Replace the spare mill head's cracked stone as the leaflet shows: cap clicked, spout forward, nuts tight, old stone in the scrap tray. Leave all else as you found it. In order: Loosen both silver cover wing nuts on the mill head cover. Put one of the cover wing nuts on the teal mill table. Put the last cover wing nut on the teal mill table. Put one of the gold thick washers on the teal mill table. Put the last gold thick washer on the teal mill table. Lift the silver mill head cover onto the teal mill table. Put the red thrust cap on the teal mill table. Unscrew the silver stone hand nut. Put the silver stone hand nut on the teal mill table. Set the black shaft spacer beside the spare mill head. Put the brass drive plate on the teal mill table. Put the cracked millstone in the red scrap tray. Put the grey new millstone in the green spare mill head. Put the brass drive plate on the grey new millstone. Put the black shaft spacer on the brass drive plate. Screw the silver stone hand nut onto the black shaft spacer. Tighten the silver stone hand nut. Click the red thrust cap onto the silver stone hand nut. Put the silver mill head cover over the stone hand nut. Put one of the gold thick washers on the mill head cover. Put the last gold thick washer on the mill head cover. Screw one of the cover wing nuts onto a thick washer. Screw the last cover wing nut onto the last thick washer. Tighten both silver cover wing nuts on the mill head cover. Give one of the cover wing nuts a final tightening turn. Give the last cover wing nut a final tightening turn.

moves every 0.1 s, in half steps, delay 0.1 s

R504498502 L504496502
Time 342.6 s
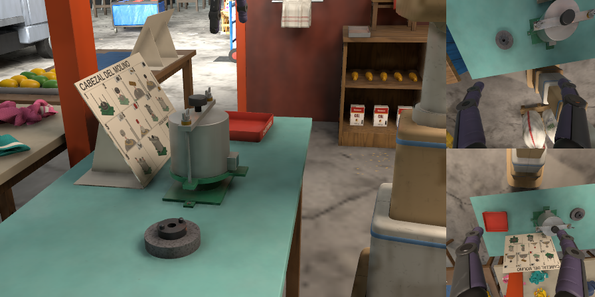C521 R531504565500600500464500407126t500426646i500574647e585431585 L500527474500600500536500593127t500575646i500426647e531442432

B501503502
B504512508
R504498499 B508524517
B512535525
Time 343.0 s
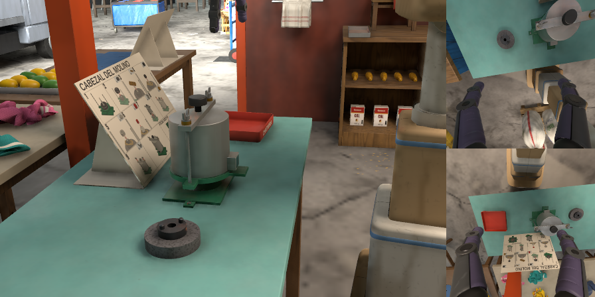C521 R529504562500600500466500406126t500426646i500574647e583431583 L499527470500600500534500594127t500575646i500426647e531442429

B515546533
B517554538
B519560542
B520564545
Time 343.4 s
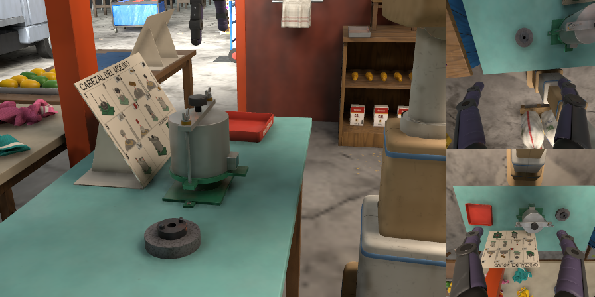C521 R509504531500600500476500403126t500426646i500574647e560431557 L490527437500600500524500597127t500575646i500426647e527442399

B520565546
B519564545
B518559542
B516551536
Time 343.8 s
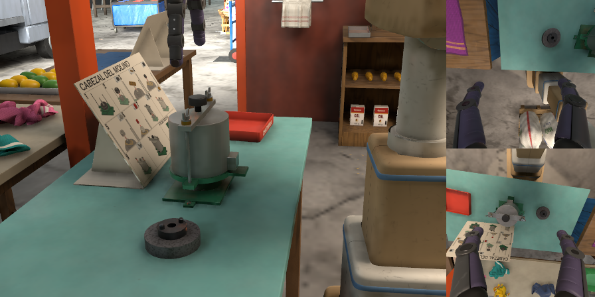C521 R492504494500600501489501401126t500426646i500574647e539431528 L485528398500600501511499599127t500575646i500426647e527442366

B514543530
B511532523
B507520515
hold
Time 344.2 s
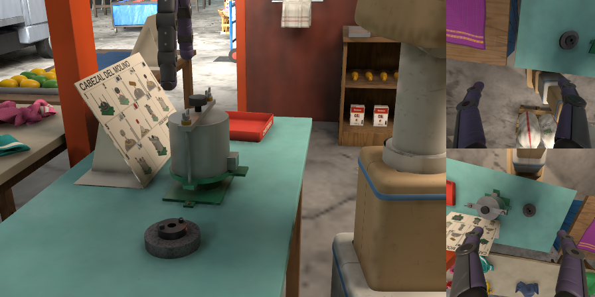C521 R485504474500600501496501400126t500426646i500574647e529430512 L485527378500600500504500600127t500575646i500426647e528441348

hold
hold
hold
hold
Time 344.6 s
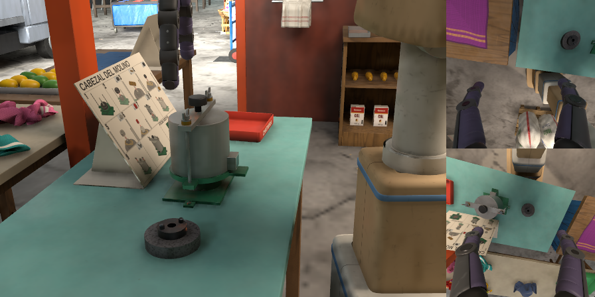C521 R485503475500600500496500400126t500426646i500574647e529430511 L485527378500600500504500600127t500575646i500426647e528442348

hold
hold
hold
R505498506 L504496505
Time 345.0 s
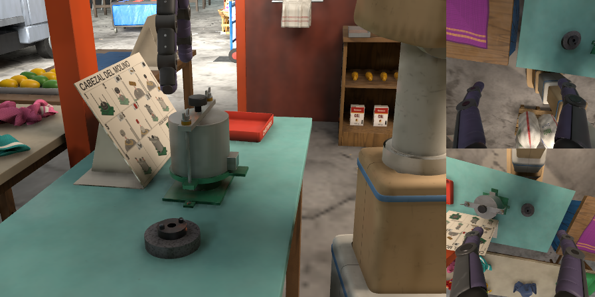C521 R485504473500600500496500400126t500426646i500574647e529431510 L485527377500600500504500600127t500575646i500426647e528442348

R505504503 L502502503e494512499
R504516502e494530489 L503514500e492536496
R504530502e490552490 L503530500e489558493
R504544502e487564493 L503544500e488572494
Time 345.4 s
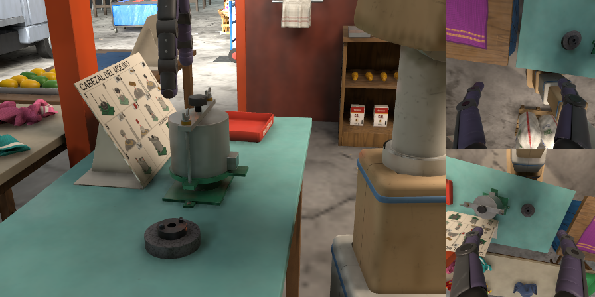C521 R485507474500600500496500400126t500426646i500574647e528436510 L485531377500600500504500600127t500575646i500426647e527448346

R505556503e485566497 L502554503e485578494
R504554505e489562496 L504552505e489572496
R505546503e494556492 L505544503e492560499
R505540503e498548491 L505538503e496548501
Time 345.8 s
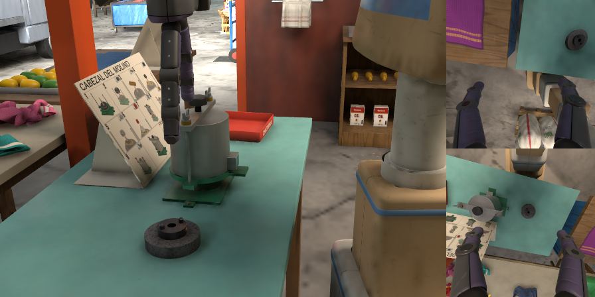C521 R484518474500600500496500400126t500426646i500574647e526448510 L485542377500600500504500600127t500575646i500426647e526463345

R507540502e499548493 L504538502e495544504
R505542503e499548493 L502540503e495544504
R505536503e503544490 L502532503e497540505
R504520505e506532488 L502518503e499528506
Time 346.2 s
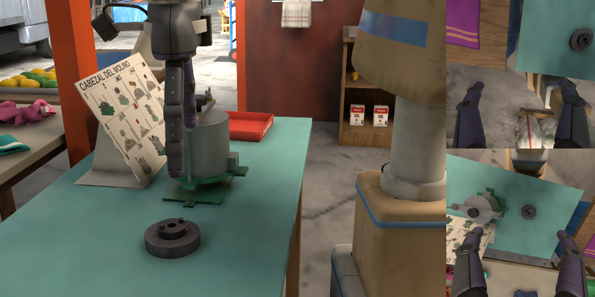C521 R485526473500600500496500400126t500426646i500574647e526455510 L485550377500600500504500600127t500575646i500426647e525469345

R505504503
hold
hold
hold
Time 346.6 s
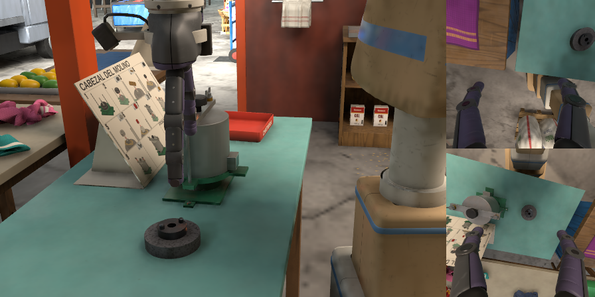C521 R485527473500600500496500400126t500426646i500574647e527458509 L485551377500600500504500600127t500575646i500426647e526473345

hold
Rt500498499i500502499
Rt500491495i500509495
Rt500482488i500519489
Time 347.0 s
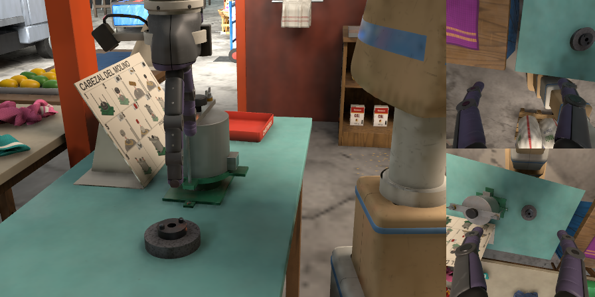C521 R485527474500600500496500400126t500422645i500576645e527458509 L485551377500600500504500600127t500575646i500426647e526473345

Rt500478484i500524485
Rt500482485i500520486
Rt500490491
hold
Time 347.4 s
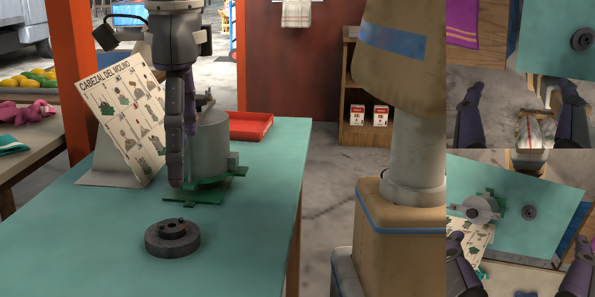C521 R485527474500600500496500400126t500399627i500600630e527458509 L485551377500600500504500600127t500575646i500426647e526473345

hold
hold
R504516528500502500500t500505504i500495503e491500530
R502536554500504500500e482500565
R497558584500508500500t500502502i500499501e482502590
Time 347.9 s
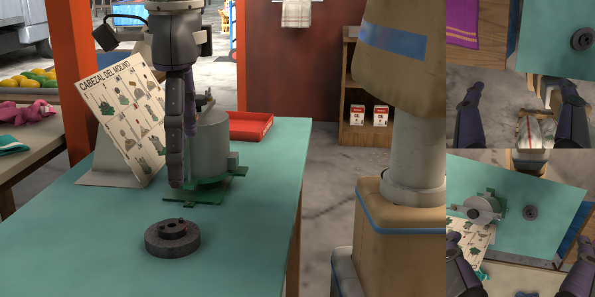C521 R484531478500600501495501400126t500402629i500597632e525458516 L485551377500600500504500600127t500575646i500426647e526473345

R497570602498510501500t500505504i500491506e481512599
R500576610498512501500t500501500i500499500e481526602
R499576608500512500500t500505503i500492505
R499578611500512500500t500499500i500503498
